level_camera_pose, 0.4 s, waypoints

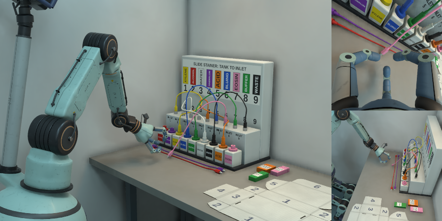R -21 540 1795, 70 61 38, 56 -13 -82, 32, tips 0 -24 132, 21 12 133, -21 12 133. Base. Camera 610, 0 21 98, 100 0 0
R495635699570561538556487418032t500500500i500500500m500500500 B500500500

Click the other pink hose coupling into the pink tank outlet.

R502643705566572523541491409032
